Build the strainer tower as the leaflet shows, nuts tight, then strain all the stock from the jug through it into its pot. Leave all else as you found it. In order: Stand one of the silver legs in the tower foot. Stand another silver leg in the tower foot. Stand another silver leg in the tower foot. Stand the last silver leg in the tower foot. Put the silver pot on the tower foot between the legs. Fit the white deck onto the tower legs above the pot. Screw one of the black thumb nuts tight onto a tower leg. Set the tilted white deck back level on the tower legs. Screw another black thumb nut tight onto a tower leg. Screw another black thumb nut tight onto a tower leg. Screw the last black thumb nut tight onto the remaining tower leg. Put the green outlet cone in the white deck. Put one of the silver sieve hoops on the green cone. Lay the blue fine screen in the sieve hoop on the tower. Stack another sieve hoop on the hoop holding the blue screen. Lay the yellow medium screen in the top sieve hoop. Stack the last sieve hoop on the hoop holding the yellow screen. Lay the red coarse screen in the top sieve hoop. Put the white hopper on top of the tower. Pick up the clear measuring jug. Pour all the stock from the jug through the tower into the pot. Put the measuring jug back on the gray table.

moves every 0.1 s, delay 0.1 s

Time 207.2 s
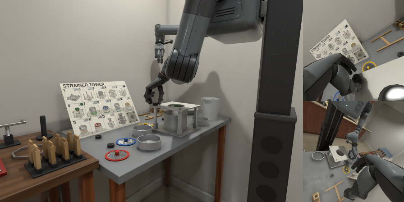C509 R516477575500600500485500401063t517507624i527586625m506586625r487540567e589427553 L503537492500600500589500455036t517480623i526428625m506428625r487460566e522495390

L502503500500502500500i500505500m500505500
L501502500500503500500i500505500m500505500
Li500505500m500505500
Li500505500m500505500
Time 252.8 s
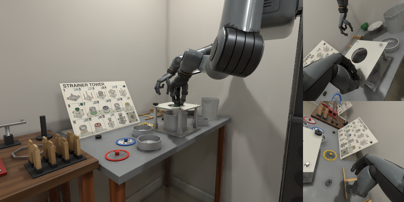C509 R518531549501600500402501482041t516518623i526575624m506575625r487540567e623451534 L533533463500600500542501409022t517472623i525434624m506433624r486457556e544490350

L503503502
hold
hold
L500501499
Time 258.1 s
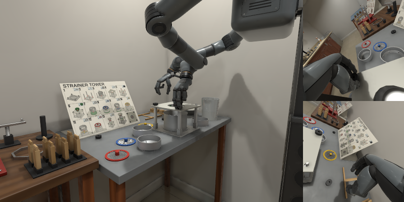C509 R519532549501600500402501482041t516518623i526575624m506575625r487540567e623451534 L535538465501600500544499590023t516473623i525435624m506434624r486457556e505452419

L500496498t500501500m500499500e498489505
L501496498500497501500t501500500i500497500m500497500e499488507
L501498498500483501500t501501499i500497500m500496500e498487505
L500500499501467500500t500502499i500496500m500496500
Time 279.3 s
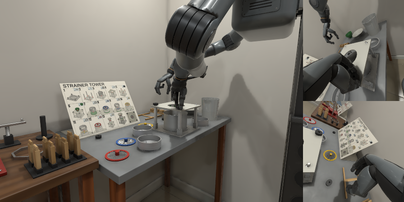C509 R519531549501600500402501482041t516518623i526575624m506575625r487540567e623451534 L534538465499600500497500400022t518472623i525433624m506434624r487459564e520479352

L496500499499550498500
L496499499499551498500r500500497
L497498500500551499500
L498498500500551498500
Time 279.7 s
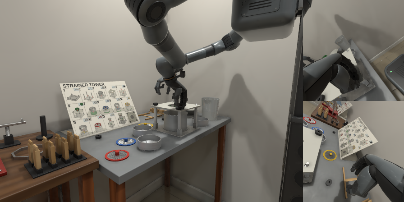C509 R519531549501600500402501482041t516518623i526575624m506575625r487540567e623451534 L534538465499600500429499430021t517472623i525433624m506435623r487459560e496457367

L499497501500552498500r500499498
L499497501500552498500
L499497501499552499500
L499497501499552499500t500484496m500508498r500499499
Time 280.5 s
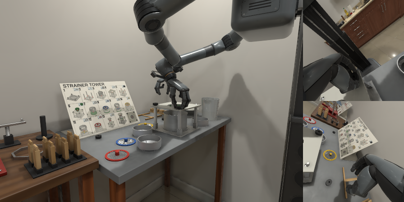C509 R518532549501600500402501482041t516518623i526575624m506575625r487540567e623451534 L534539465501600502427500569022t516472623i525434624m506434624r487458557e497452405

L500499500499520500500
L500499500500517500500t501485496i499508498m500508497r500499499
L499499499500517500500t501486496
L499499499500517500500
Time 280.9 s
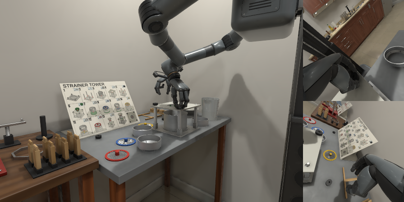C509 R518531549501600500402501482041t516518623i526575624m506575625r487540567e623451534 L534539465502600501453500588022t516472623i525434624m506434624r486457557e500452412

L500499500500521500500m500507497
L499499500500530500500
L499499499499528500500
hold
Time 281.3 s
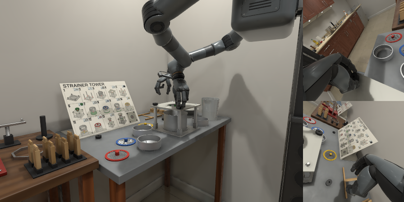C509 R519531549501600500402501482041t516518623i526575624m506575625r487540567e623451534 L534539465502600501488499599022t516472623i525434624m506434624r486457556e503451417

L499500499500503500500
hold
hold
L499498499500500501500t501493498i500504499m500504499
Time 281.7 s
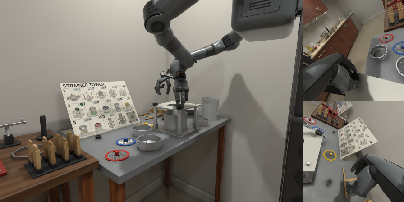C509 R518531549501600500402501482041t516518623i526575624m506575625r487540567e623451534 L534539465502600501496500600022t516472623i525434624m506434624r486457556e503451418

L500497499500500502500t500499500i500499500m500500501
L500496499499500502500t500501500m500499500
L501495498499498501500t500501500i500498500m500498500
L501497498500485501500t500501500i500497500m500498499
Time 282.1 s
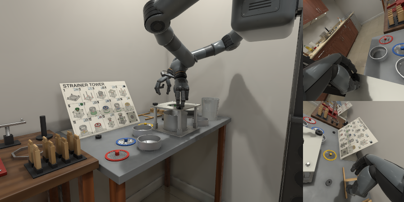C509 R518532549501600500402501482041t516518623i526575624m506575625r487540567e623451534 L534537465500600500495500600026t516475624i525433624m506433625r486457556e503450419

L500499499501469501500t500502500i500497500m500497500e493503487
L500501500501457500500t501505500i500496500m500496500r500502504
L500501500501452500500i500497500m500496500r500501505
L500501499500450501500r500501505e488507468
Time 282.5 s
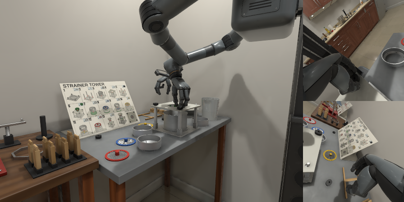C509 R518532549501600500402501482041t516518623i526575624m506575625r487540567e623451534 L534537465499600500448500585032t516477624i526429624m506429625r487458558e501451413

L500500499500450501500i500499500r500501506
L501500499501450500500i500499500e488503459
L501501499501449500500r500501504
L501501499500449501500
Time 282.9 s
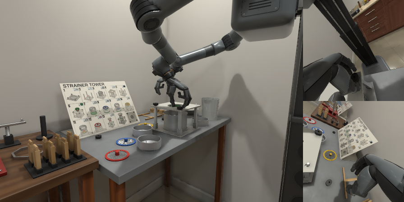C509 R518531549501600500402501482041t516518623i526575624m506575625r487540567e622451534 L534537465499600499403500526036t517479624i526428624m506427625r487459565e496454398

L501501499500448501500
L500501499501449501500r500500501
L500502499501449502500
L501501500501451502500
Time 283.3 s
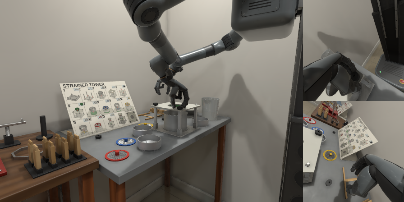C509 R518532549501600500402501482041t516518623i526575624m506575625r487540567e622451534 L533537464500600498413499451036t517479624i526427624m506427625r487460566e494454378

L502500501501453501500
L503501501502454501500e534538458
L503501501502452502500
L502500501501451502500
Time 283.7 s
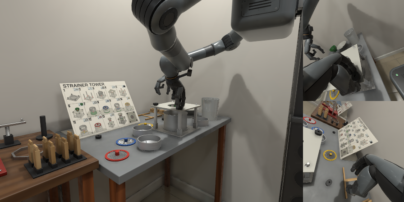C509 R518532549501600500402501482041t516518623i526575624m506575625r487540567e623451534 L533537465501600499476499403036t517479624i526427624m506427625r487459567e507469356

L502499502501450502500
L502499502501453502500
L501499501500459503500
L500499501500472502500
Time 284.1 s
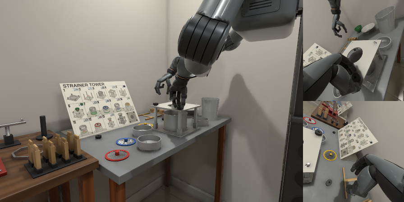C509 R519531549501600500402501482041t516518623i526575624m506575625r487540567e623451534 L533537465502600500537499407036t517479624i526427624m506427625r487459567e527483352

L500499501500488502500
hold
hold
Lt500499500m500501500
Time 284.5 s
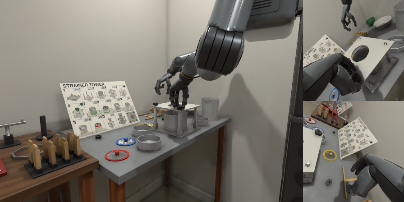C509 R518531549501600500402501482041t516518623i526575624m506575625r487540567e623451534 L533537465500600500553500415036t517479624i526427624m506427625r487459567e536488354

L501501500t500495500i500504500m500505500
L501503500
L500504500t500495500i500504500m500505500
Lt500501500i500504500m500505500
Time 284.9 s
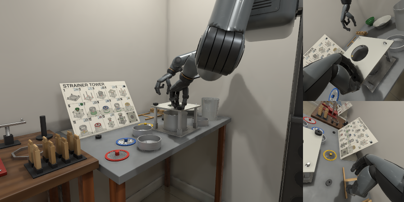C509 R519531549501600500402501482041t516518623i526575624m506575625r487540567e623451534 L533538465500600500553500415029t517476624i526430624m506431625r487459567e537488354

L500500500t500501500i500504500m500505500
Li500504500m500505500
Li500504500m500505500
L500500500t500496500i500501500m500501500
Lt502480495i499508498m500508496r500500498
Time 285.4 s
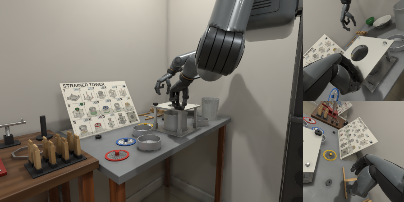C509 R518532549501600500402501482041t516518623i526575624m506575625r487540567e623451534 L533538465500600500553500415025t517477624i525435625m506437625r487459567e537489354

Lt504465487i499515494m500514492r500500497
Lt505459481i498520492m500519490
Lr500500497
Lt505460481i498521492m500520490r500500497
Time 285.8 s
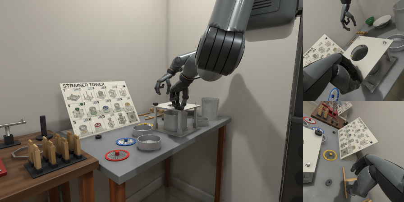C509 R518531549501600500402501482041t516518623i526575624m506575625r487540567e623451534 L533538465500600500553500415020t517473623i525435624m506438624r487459564e537489354

hold
Lr500500497
hold
hold
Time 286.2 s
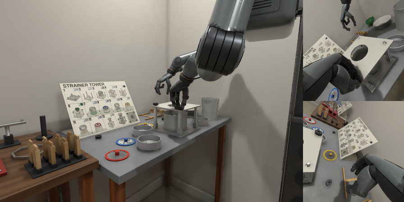C509 R518531549501600500402501482041t516518623i526575624m506575625r487540567e623451534 L533538465500600500553500415020t516473623i525435624m506438624r487459560e537489353

L500500500500509500500r500499497
L499500500500522499500
L498500500500529499500
L498501499500530499500
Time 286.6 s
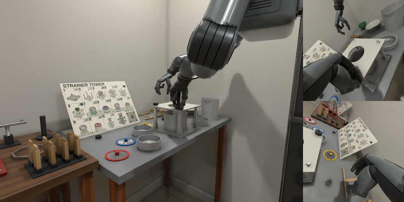C509 R519531549501600500402501482041t516518623i526575624m506575625r487540567e623451534 L533538465500600500534500406020t517473623i525435624m506438624r487458557e532486352

L498501499500530499500r500499499
L498501499500530499500
L498501499499526499500
L498501499499520499500
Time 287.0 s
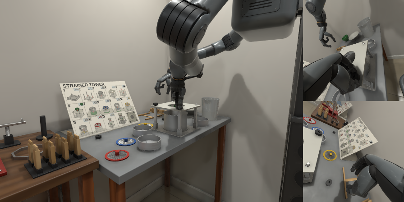C509 R519531549501600500402501482041t516518623i526575624m506575625r487540567e623451534 L533538465500600501490501401020t517472623i525435624m506438624r486458556e515475353

L497501499499518499500
L497501499500518499500
L498501499500517499500
L497501499499517500500
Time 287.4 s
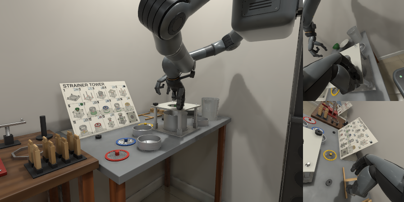C509 R519531549501600500402501482041t516518623i526575624m506575625r487540567e623451534 L534538465500600501463501407020t518472623i525435624m506438624r486457556e505467358

L497501499499518500500
L497501499499518500500
L497501498499517500500
L497501498499517500500t502461482m500519491
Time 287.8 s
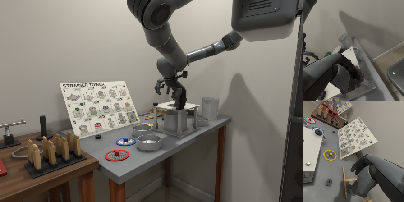C509 R519531549501600500402501482041t516518623i526575624m506575625r487540567e623451534 L534538465500600501438500421020t519472623i525434625m506438624r486457556e497458366

L497501499499518499500
L498501499499518499500
L498501499499514500500
L498501498500510500500
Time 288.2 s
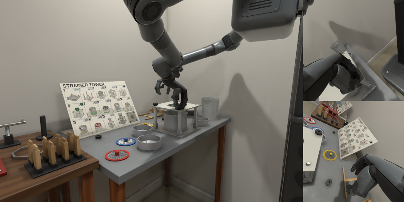C509 R519531549501600500402501482041t516518623i526575624m506575625r487540567e623451534 L534538465501600500423501437020t519472623i525434625m506438624r486457556e494455371

L497501498500507500500
L497501499499506501500t501462482
L498501499499506501500
L498501499499507500500
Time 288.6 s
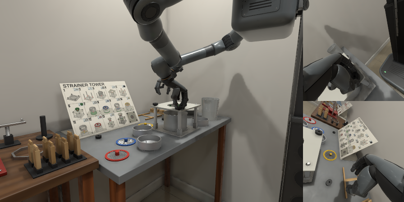C509 R519531549501600500402501482041t516518623i526575624m506575625r487540567e623451534 L534538465500600500417501445020t519472623i525434625m506438624r486457556e493454374

L497501499499507500500
L497500498499507500500
L498500498500506500500
L498501499500506501500t500462482i498523491m500520490
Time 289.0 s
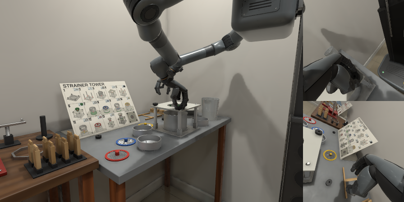C509 R519531549501600500402501482041t516518623i526575624m506575625r487540567e623451534 L534538465501600500412501452020t519472623i525434625m506438624r486457556e493454376

L498501499499507501500
L498500498499507500500
L497500499500507500500
L498501499500507500500
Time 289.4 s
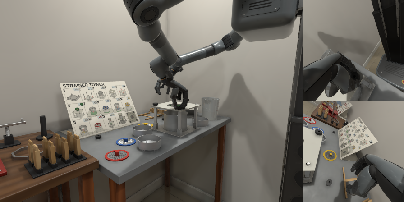C509 R519531549501600500402501482041t516518623i526575624m506575625r487540567e623451534 L534539465501600500408501460020t519472623i525434625m506438624r486457556e493454378

L498500499499507501500t499462482
L497500499499506501500
L498500499500507500500
L499500500500498500500
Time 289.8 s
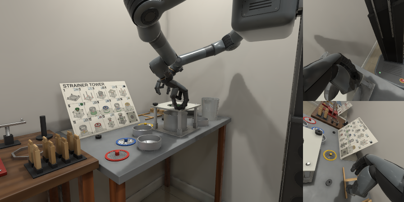C509 R519531549501600500402501482041t516518623i526575624m506575625r487540567e623451534 L534539465501600500405501467020t518472623i525434625m506438624r486457556e493454380

hold
L499500499
hold
hold
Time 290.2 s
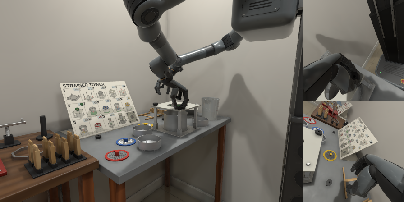C509 R518531549501600500402501482041t516518623i526575624m506575625r487540567e623451534 L534539465501600501407501464020t518472623i525434625m506438624r486457556e493454380

L499500500500503500500
L499500499500507500500
L499500499500510500500
L499500499499510500500t499462482
